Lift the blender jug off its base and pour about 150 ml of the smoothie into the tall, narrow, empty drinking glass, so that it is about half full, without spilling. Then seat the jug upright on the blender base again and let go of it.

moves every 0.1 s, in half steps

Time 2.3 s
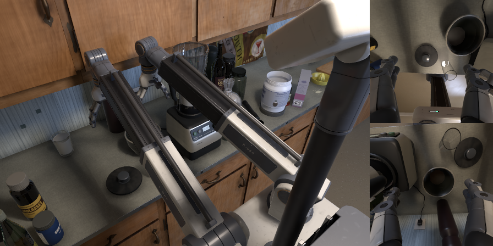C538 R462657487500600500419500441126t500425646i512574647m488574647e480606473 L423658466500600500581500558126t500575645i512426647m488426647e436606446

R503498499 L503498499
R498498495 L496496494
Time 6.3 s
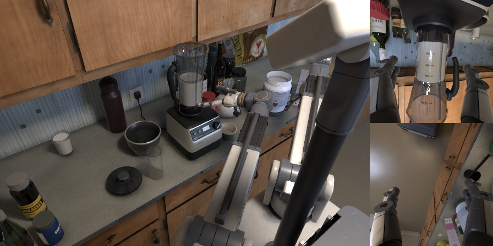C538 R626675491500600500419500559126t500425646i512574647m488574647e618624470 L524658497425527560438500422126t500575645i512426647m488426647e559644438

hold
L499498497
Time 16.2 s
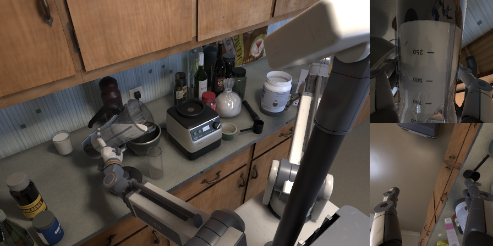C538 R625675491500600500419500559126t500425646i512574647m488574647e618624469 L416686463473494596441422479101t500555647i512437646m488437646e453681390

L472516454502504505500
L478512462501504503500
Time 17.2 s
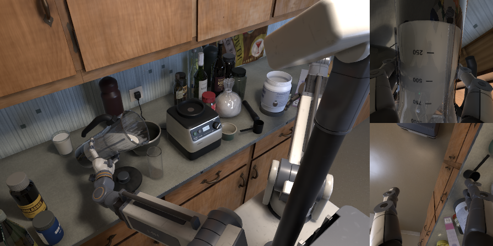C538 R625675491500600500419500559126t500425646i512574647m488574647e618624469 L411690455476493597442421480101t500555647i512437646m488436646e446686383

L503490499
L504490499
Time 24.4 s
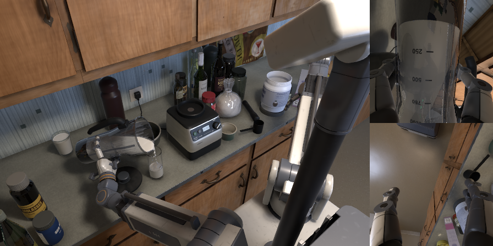C538 R625675491500600500419500559126t500425646i512574647m488574647e618624469 L414689456477485596462410477101t500554647i512436646m488436646e447690383

hold
hold
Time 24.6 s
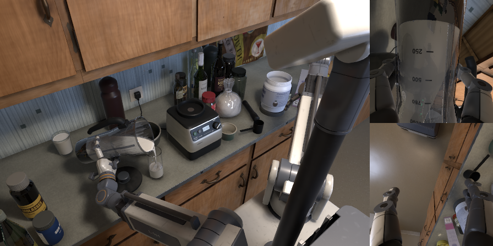C538 R625675491500600500419500559126t500425646i512574647m488574647e618624469 L414689456477486596462410478101t500554647i512436646m488436646e447689383

L503490497
hold
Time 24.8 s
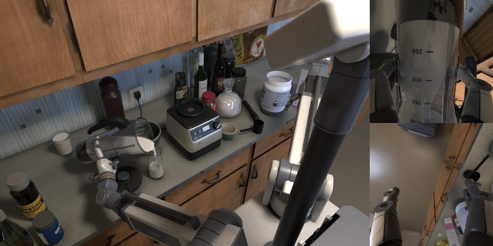C538 R625675491500600500419500559126t500425646i512574647m488574647e618624469 L414689456477486596462410478101t500554647i512436646m488436646e447689383

hold
hold
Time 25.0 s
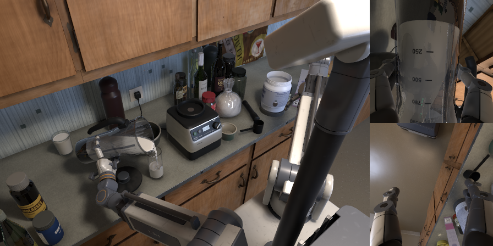C538 R625675491500600500419500559126t500425646i512574647m488574647e618624469 L414689456477486596462410478101t500554647i512436646m488436646e447689383

hold
hold
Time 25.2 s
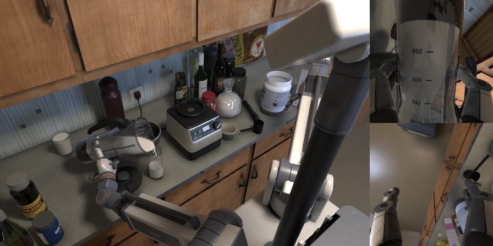C538 R625675491500600500419500559126t500425646i512574647m488574647e618624469 L414689456477486596462410478101t500554647i512436646m488436646e447689383

hold
L501490498
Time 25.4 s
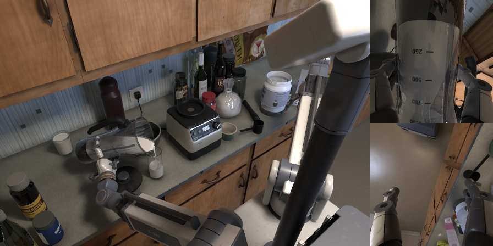C538 R625675491500600500419500559126t500425646i512574647m488574647e618624469 L414689456477486596462410478101t500554647i512436646m488436646e447689383

hold
L503490499502500501500
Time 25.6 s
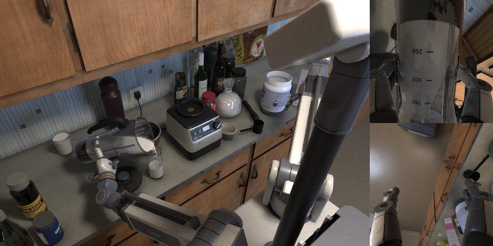C538 R625675491500600500419500559126t500425646i512574647m488574647e618624469 L414689456477485596462410478101t500554647i512436646m488436646e447689383

hold
L503490499500500500500
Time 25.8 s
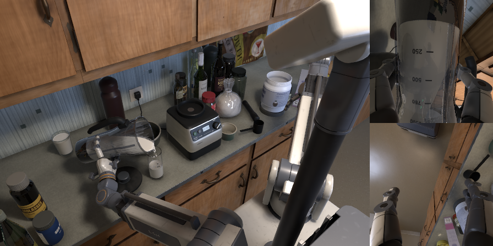C538 R625675491500600500419500559126t500425646i512574647m488574647e618624469 L414689456477485596463410477101t500554647i512436646m488436646e447689383

L501492496
L501496496501500496500
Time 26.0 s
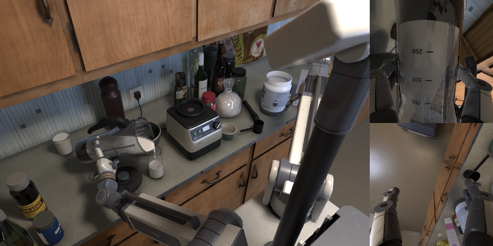C538 R625675491500600500419500559126t500425646i512574647m488574647e618624469 L414689456477485596462410478101t500554647i512436646m488436646e447689383

L501502498501500492500
L501502498500500489500i500528502m500530502
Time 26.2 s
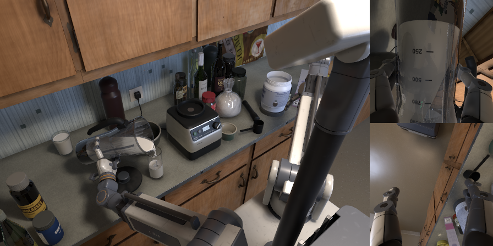C538 R625675491500600500419500559126t500425646i512574647m488574647e618624469 L414690456477486596459411478101t500554647i512436646m488436646e448690383

L501500498498500487500
L499492497499500485500
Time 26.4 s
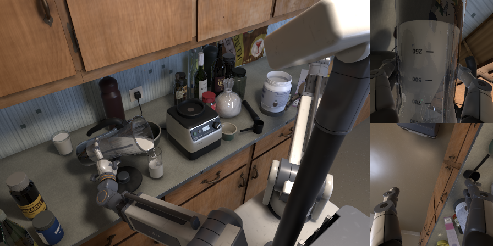C538 R625675491500600500419500559126t500425646i512574647m488574647e618624469 L414691456476488596455413478101t500554647i512436646m488436646e448690383

L498484499499500485500
L496482499500500487500
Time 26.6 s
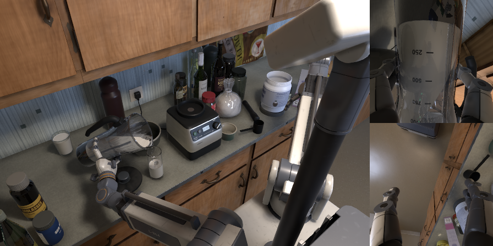C538 R625675491500600500419500559126t500425646i512574647m488574647e618624469 L413690456476490596450416479101t500554647i512436646m488436646e448688383

L499484497500500489500
L499486497501500492500
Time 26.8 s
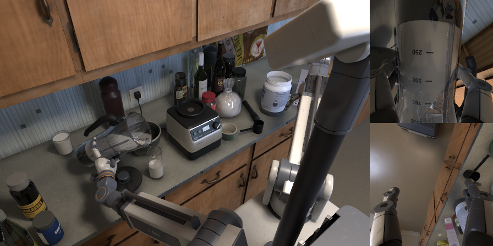C538 R625675491500600500419500559126t500425646i512574647m488574647e618624469 L413690456475491597447418479101t500554647i512436646m488436646e448687383

L501486498
L501488498501500498500
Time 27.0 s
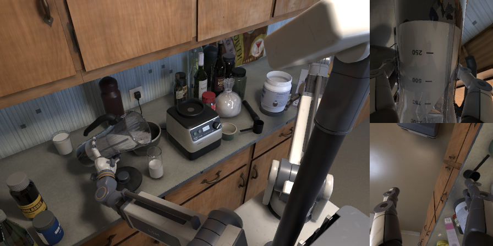C538 R625675491500600500419500559126t500425646i512574647m488574647e618624469 L413689456475491596446419479101t500554647i512436646m488436646e448687383

hold
hold
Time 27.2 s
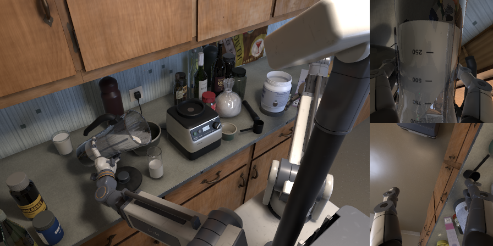C538 R625675491500600500419500559126t500425646i512574647m488574647e618624469 L413689456475492597445419479101t500554647i512436646m488436646e448686383

hold
hold
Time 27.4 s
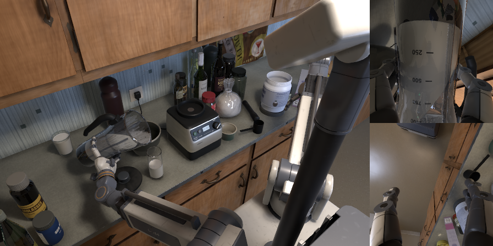C538 R625675491500600500419500559126t500425646i512574647m488574647e618624469 L413689456475492596445419479101t500554647i512436646m488436646e448686383

hold
hold
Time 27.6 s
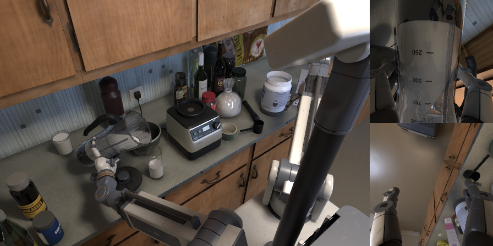C538 R625675491500600500419500559126t500425646i512574647m488574647e618624469 L413689456475492596445419479101t500554647i512436646m488436646e448686383

L503492497
hold
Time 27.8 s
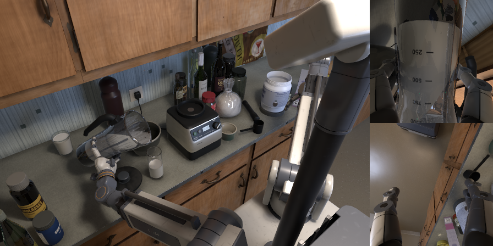C538 R625675491500600500419500559126t500425646i512574647m488574647e618624469 L413689456475492596445419479101t500554647i512436646m488436646e448686383

hold
hold
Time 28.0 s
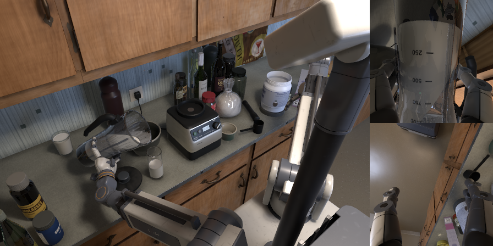C538 R625675491500600500419500559126t500425646i512574647m488574647e618624469 L413689456475492596445419479101t500554647i512436646m488436646e448686383

L506486506
L512480519501500498500
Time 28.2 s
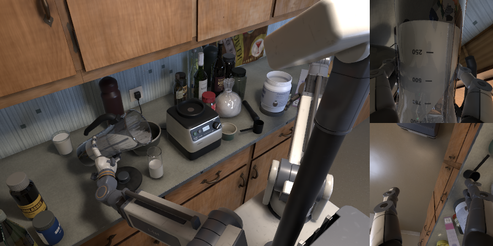C538 R625675491500600500419500559126t500425646i512574647m488574647e618624469 L414689457475492596445419479101t500554647i512436646m488436646e448686383

L519472530499502497500
L526468539499502496500
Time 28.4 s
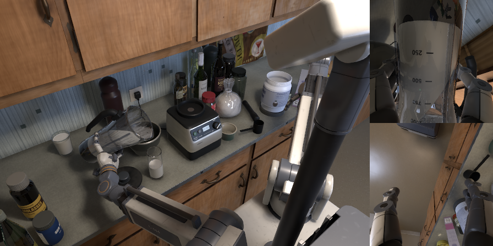C538 R625675491500600500419500559126t500425646i512574647m488574647e618624469 L415686461476493597444420480101t500554647i512436646m488436646e449684386

L533462550499500496500
L540458559500500494500
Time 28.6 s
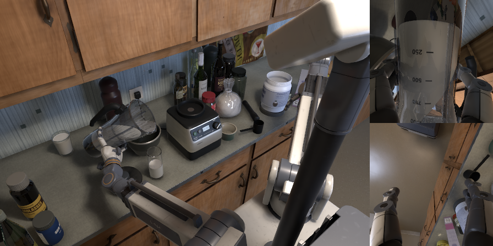C538 R625675491500600500419500559126t500425646i512574647m488574647e618624469 L419683467475494597442421480101t500554647i512436646m488436646e451682390

L548452566499498491500
L556450569500494489500
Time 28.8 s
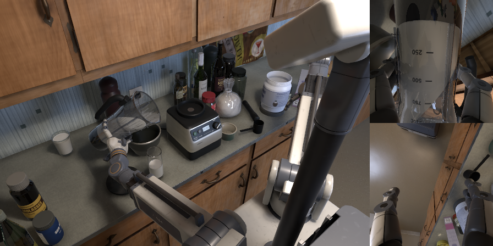C538 R625675491500600500419500559126t500425646i512574647m488574647e618624469 L423680473475495597440422480101t500554647i512436646m488436646e455678396

L564446565500490489500
L568444559500488487500
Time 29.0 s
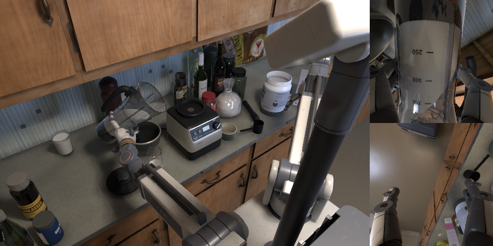C538 R625675491500600500419500559126t500425646i512574647m488574647e618624469 L431674482470497595437426478101t500554647i512436646m488436646e462673402

L573440552501486485500
L577438545502486484500
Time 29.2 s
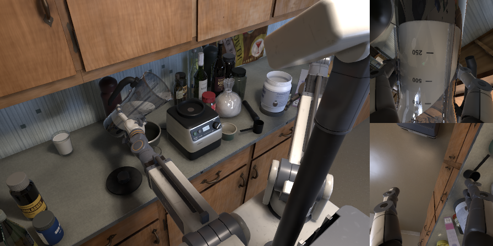C538 R625675491500600500419500559126t500425646i512574647m488574647e618624469 L438669488464499593434430474101t500554647i512436646m488436646e470668408

L580436537502484482500
L580436531503484480500
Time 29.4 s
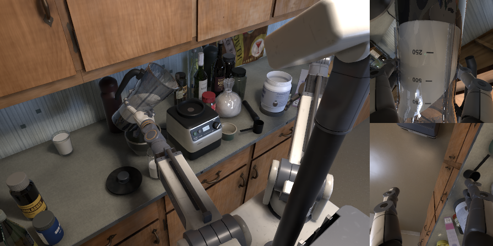C538 R625675491500600500419500559126t500425646i512574647m488574647e618624469 L447663492458501591431435469101t500554647i512436646m488436646e480663412

L582436525504484478500
L585434524504484476500
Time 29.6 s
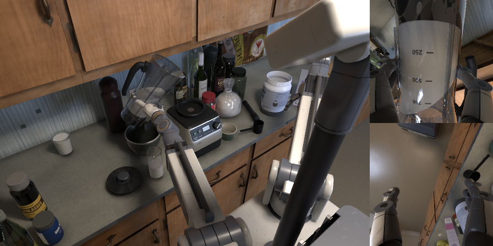C538 R625675491500600500419500559126t500425646i512574647m488574647e618624469 L455657495453505588427442464101t500554647i512437646m488436646e489657416

L583430524507482475500
L580432525509482474500
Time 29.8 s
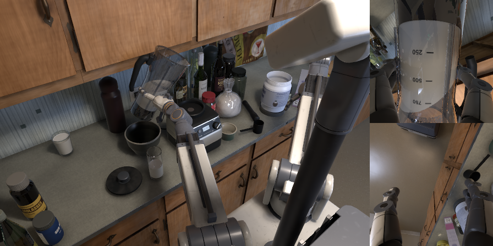C538 R626675491500600500419500559126t500425646i512574647m488574647e618624469 L464651498447508584424450457101t500554647i512437646m488436646e498650421

L579438522511482474500
L577446521511482474500
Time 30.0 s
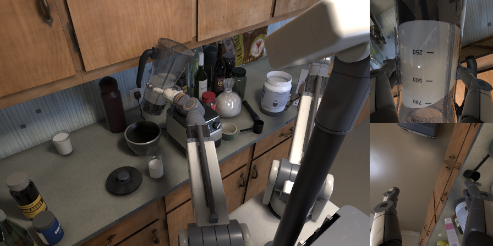C538 R626675491500600500419500559126t500425646i512574647m488574647e618624469 L472645501442510581423460450101t500555647i512437646m488436646e507644425

L576458519511480474500
L575472521513480475500
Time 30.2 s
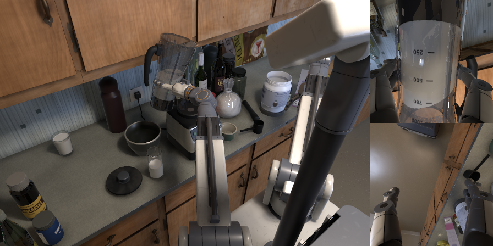C538 R626675491500600500419500559126t500425646i512574647m488574647e618624469 L480642503437513577424470443101t500555647i512438646m488437646e516640431

L575486521515480476500
L573498522514480478500
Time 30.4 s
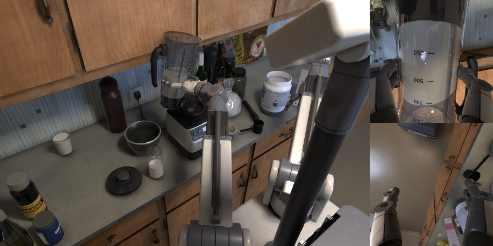C538 R626675491500600500419500559126t500425646i512574647m488574647e618624469 L488642506433515572426480435101t500556647i512438646m488438646e524638436

L567508520514482479500t500475499i500525502m500527502
L562514518512484483500
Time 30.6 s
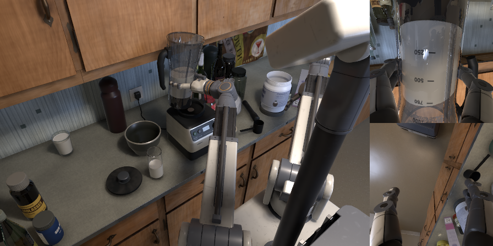C538 R626675491500600500419500559126t500425646i512574647m488574647e618624469 L496644509429517568430489430101t500557646i512439647m488438646e532638441

L551516512509486486500
L542516509508488490500
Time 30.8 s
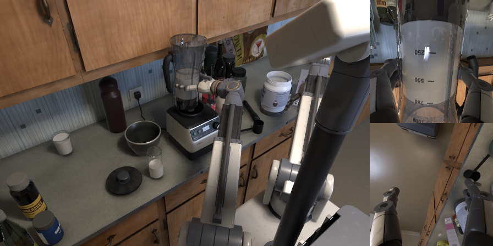C538 R626675491500600500419500559126t500425646i512574647m488574647e618624469 L501647511426519565433495426101t500557646i512439647m488439647e539639446

L528510504507492492500i500523501m500525501
L521506501504494495500
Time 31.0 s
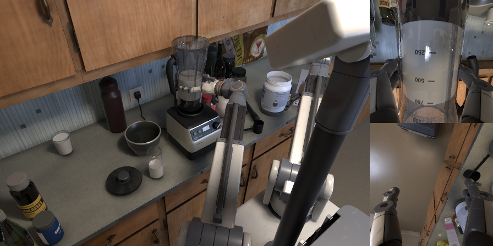C538 R626675491500600500419500559126t500425646i512574647m488574647e618624469 L504649511425519563435499424101t500557646i512440647m488439647e542641448

L510498497
hold
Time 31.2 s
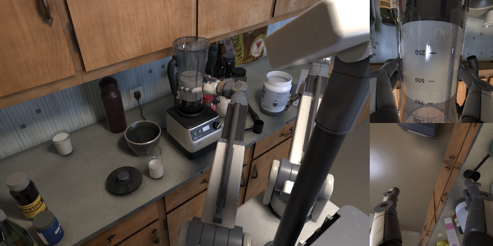C538 R626675491500600500419500559126t500425646i512574647m488574647e618624469 L504650512425519563436499423101t500558646i512440647m488439647e544641449

hold
hold
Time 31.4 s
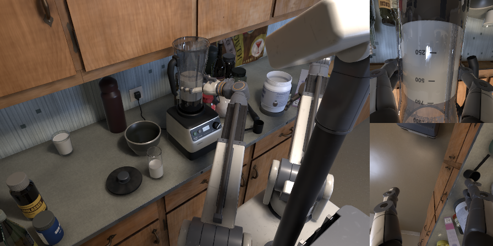C538 R626675491500600500419500559126t500425646i512574647m488574647e618624469 L504650512425520563436499423101t500558646i512440647m488439647e544641449

Li500522501m500523501
hold
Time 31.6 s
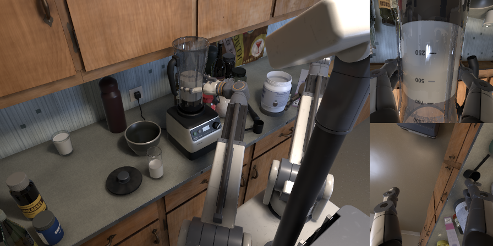C538 R626675491500600500419500559126t500425646i512574647m488574647e618624469 L504650512425520563436499423101t500558646i512440647m488439647e544641449

L498488493
hold
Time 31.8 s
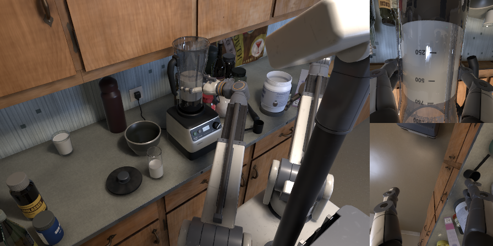C538 R626675491500600500419500559126t500425646i512574647m488574647e618624469 L504650512425520563436499423101t500558646i512440647m488439647e544641449

hold
hold
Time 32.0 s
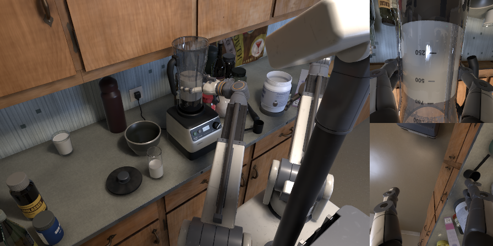C538 R626675491500600500419500559126t500425646i512574647m488574647e618624469 L504650511425520563436499423101t500558646i512440647m488439647e543641449

L501492496
L500496494
